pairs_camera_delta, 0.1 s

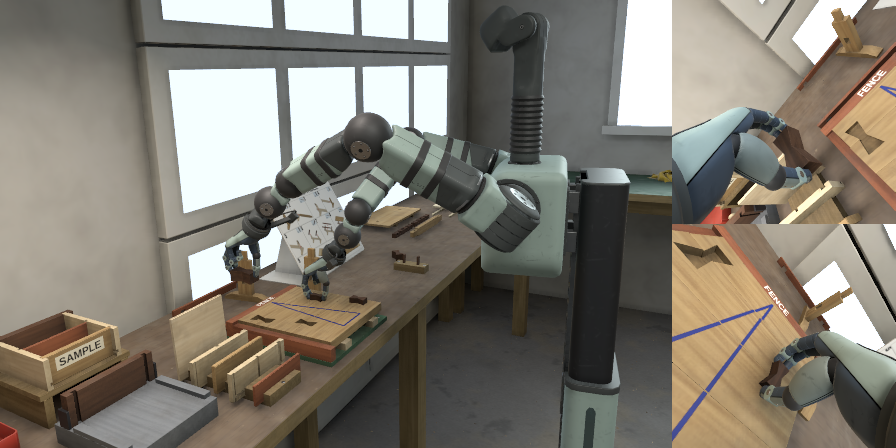R -53 194 1554, 4 97 24, -87 -8 49, 30, tips 13 16 105, 20 59 105, 5 59 105, -9 36 46. L -213 110 1342, 3 97 26, 86 11 -50, 52, tips 12 -8 105, 20 -73 105, 6 -73 105, -9 -36 46. Base. Camera 642, -4 -97 -25

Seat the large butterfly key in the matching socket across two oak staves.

R: position x=+0 y=+0 z=+1 rotation rx=-0.1 ry=+0.1 rz=-0.2 grip=+1 thumb thumb_x=+0 thumb_y=+0 thumb_z=+0 index index_x=+0 index_y=+0 index_z=+0 middle middle_x=+0 middle_y=+0 middle_z=+0 ring ring_x=+0 ring_y=+0 ring_z=+0 | L: position x=+0 y=+0 z=+1 rotation rx=-0.1 ry=+0.0 rz=+0.0 grip=-15 thumb thumb_x=+3 thumb_y=-32 thumb_z=-7 index index_x=-1 index_y=+16 index_z=-2 middle middle_x=-1 middle_y=+17 middle_z=-3 ring ring_x=+0 ring_y=+0 ring_z=+0 | base forward=+0 left=+0 turn_left=+0.0
